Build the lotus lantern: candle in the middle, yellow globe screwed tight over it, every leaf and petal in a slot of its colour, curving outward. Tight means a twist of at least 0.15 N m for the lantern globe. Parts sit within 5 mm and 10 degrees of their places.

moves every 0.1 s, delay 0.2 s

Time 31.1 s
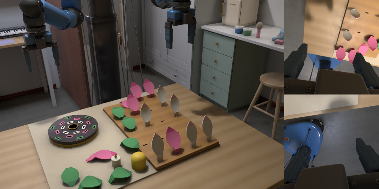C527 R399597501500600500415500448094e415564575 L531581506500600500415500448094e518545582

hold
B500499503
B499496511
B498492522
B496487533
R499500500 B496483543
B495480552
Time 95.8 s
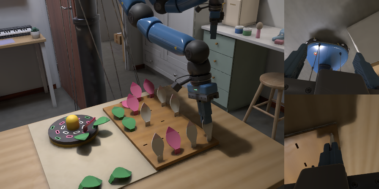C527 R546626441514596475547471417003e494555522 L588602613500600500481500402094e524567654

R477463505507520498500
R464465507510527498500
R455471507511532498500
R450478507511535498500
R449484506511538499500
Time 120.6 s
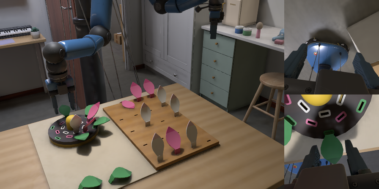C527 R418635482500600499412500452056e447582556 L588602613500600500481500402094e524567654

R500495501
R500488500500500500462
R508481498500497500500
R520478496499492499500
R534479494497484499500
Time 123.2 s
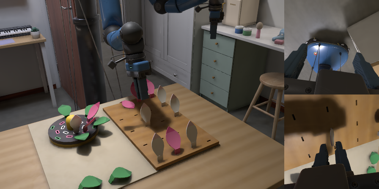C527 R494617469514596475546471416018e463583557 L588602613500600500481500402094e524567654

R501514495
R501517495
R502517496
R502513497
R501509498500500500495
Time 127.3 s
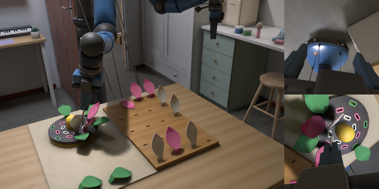C527 R443620459477597500403477502003e456576538 L588602613500600500481500402094e524567654

R501505500
R500506500
R499506500
R499505501
R500505501
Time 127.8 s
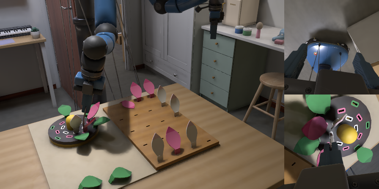C527 R444623459476597500403476502003e457576538 L588602613500600500481500402094e524567654

hold
hold
hold
R500500500500500500513
hold
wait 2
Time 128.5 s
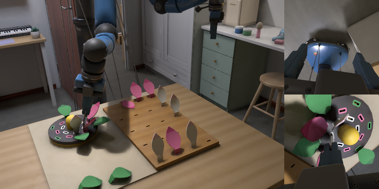C527 R444625459476597500403476502003e457576539 L588602613500600500481500402094e524567654

hold
hold
R500496500
R502490500
R508483498499499499540
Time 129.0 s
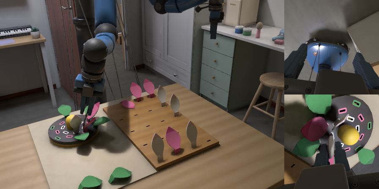C527 R444625459476597500403476502016e457576539 L588602613500600500481500402094e524567654

R518476494499497498540
R531478487498494496540
R545491478496491493540
R555503473494488491500
R558508472492485490500
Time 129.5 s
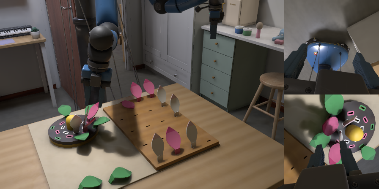C527 R454615455481598495402480496041e459575536 L588602613500600500481500402094e524567654

R560510473490484489500
R560509474489483489500
R560508476488483490500
R561508477488485491500
R557509478490487493500
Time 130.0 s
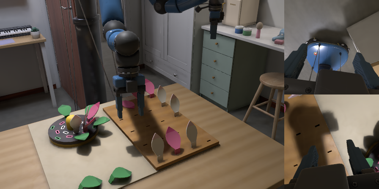C527 R487619441503597477405496469059e466572532 L588602613500600500481500402094e524567654

R550508481492490495500
R538508485494494496500
R522508490496496498500
R510506495
hold
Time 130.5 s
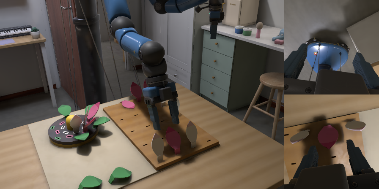C527 R514624432518592466412500452059e475568528 L589602613500600500481500402094e524567654

R500500500
R499500500
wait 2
R500500500
R500500499
hold
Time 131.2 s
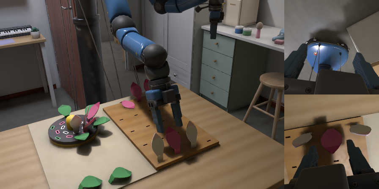C527 R515625431519592465413500451059e476567527 L588602613500600500481500402094e524567654

hold
hold
R500504499
R501508498500500499500
R502513496
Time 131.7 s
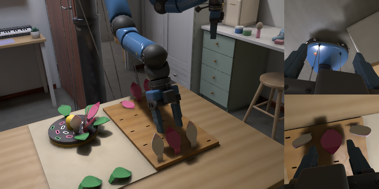C527 R515626431519592465413500451059e476566526 L588602613500600500481500402094e524567654

R502516495
R502514495
R502509496500500500478
R501504499
R500500500
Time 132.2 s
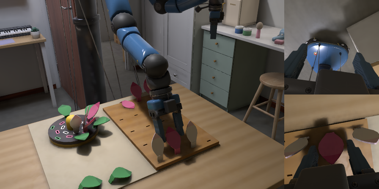C527 R516633428520592465413500451059e477564523 L588602613500600500481500402094e524567654

hold
hold
hold
R500498500
R500489500
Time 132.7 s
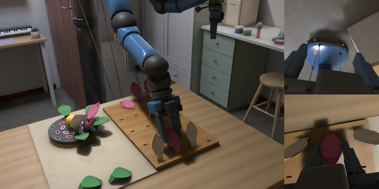C527 R516634428520592465413500451041e477563522 L588602613500600500481500402094e524567654

R499478501499500500496
R493472505500501500500
R486471509
R473474517501503500500
R460479525501506501500
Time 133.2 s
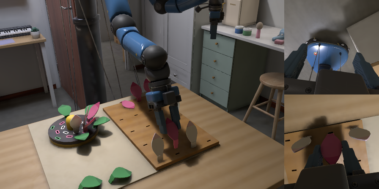C527 R514624429519592465412500452040e476565525 L589602613500600500481500402094e524567654

R453484530502508501500
R450488533502509500500
R448491533502510500500
R447492534502511500500
R448492535502511500500
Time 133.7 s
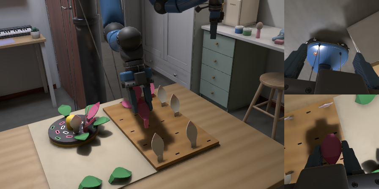C527 R491614444515592464407501464040e466576539 L588602613500600500481500402094e524567654

R448493535502511501500
R448495536502512501500
R449497538502512501500
R450501540501511501500
R451506540501510500500
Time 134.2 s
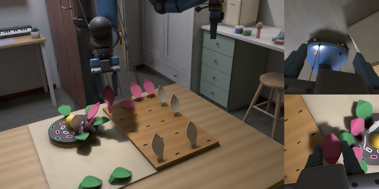C527 R462610462507593465401501485040e457583556 L588602613500600500481500402094e524567654

R453513539501509500500
R455519536501507501500
R462526523500505501500
R472530508500503501500
R484525496
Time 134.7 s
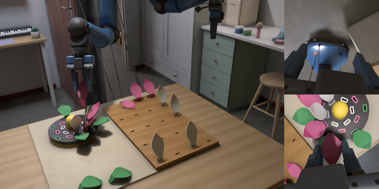C527 R436616482501594465400501500040e455585575 L588602613500600500481500402094e524567654

R494516490
R499507493
R500502498
hold
hold
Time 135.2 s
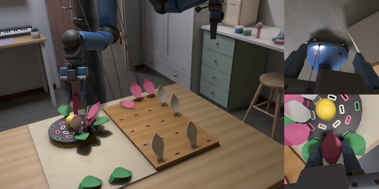C527 R430625480500594465400500502040e455585575 L588602613500600500481500402094e524567654

hold
R500502501
R500504501500499500500
R500505501
R500505500
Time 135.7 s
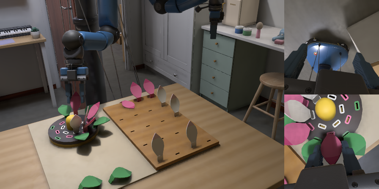C527 R430626480500594465400500502040e455585575 L588602613500600500481500402094e524567654

R500505500
R500505500
R500505500
R500505500
hold
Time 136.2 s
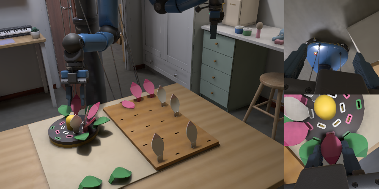C527 R430629480500594465400500501040e455585576 L588602613500600500481500402094e524567654

hold
hold
hold
R500500500499500500516
hold
hold
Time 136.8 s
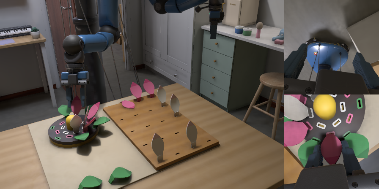C527 R430630480500594465400500501040e455585576 L588602613500600500481500402094e524567654

hold
hold
hold
R500497501
R500491503
R500482507500500500462
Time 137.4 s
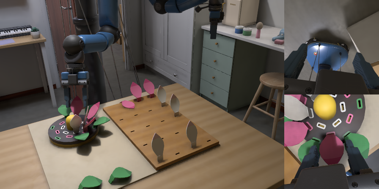C527 R430630480500593465400500501056e456585576 L588602613500600500481500402094e524567654

R500470511
R505460513
R516455511501499501500
R530460509501494502500
R544477508501482506500
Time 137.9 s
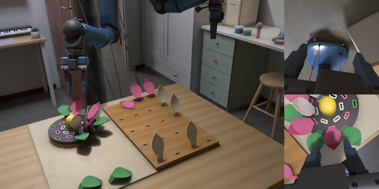C527 R432615485500593464400500501041e456585578 L588602613500600500481500402094e524567654

R552494508501470511500
R552501508500462514500
R549503509501459514500
R546503509501457513500
R544504509502456512500
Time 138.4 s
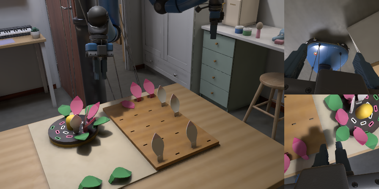C527 R457607490499594465413482455018e456585583 L589602613500600500481500402094e524567654

R544505510502456510500
R544505510501456509500
R545504511501456509500
R547504512500456508500
R549504514500458506500
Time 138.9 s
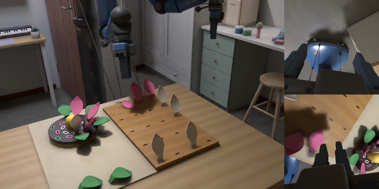C527 R481609497507595469480471407018e454585585 L588602613500600500481500402094e524567654

R550506514500463505500
R547509512499474504500
R538512508499485502500
R523515503
R510514499500498500500
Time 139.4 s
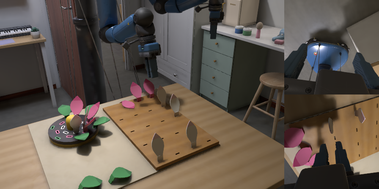C527 R507613504514596474544471415018e455585580 L588602613500600500481500402094e524567654

R503507499
hold
R499500500500501499500
hold
hold
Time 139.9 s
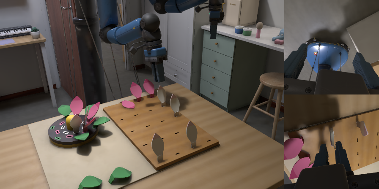C527 R511617505514596475547471417018e456585579 L588602613500600500481500402094e524567654

R500502499
R501505498
R501511496500499500500
R501516495
R502517495
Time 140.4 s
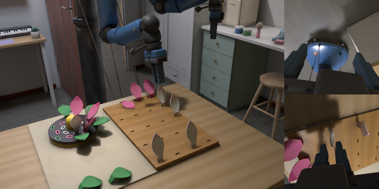C527 R511619504515596475546471416018e456585579 L588602613500600500481500402094e524567654

R502516496
R502512497
R501507498499500500495
R501503499
hold
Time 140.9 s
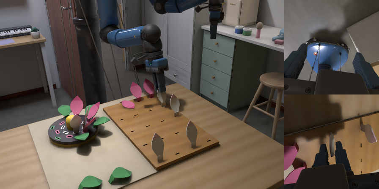C527 R512627502515596475547471417018e456585579 L588602613500600500481500402094e524567654

hold
R499500500500500500497
hold
R500500500500500500497
hold
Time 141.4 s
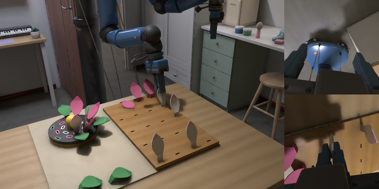C527 R512628501515595474547470417010e456585579 L588602613500600500481500402094e524567654

R500499500500499500497
hold
R500497500500500499500
R500489500500501499505
R499480499
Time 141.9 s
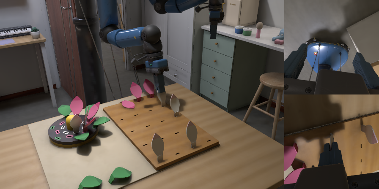C527 R512628502515596475548471417003e456585579 L588602613500600500481500402094e524567654

R490476494500502499500
R479476488501506499500
R466477482502511500500
R456478478503514500500
R450479478503518500500
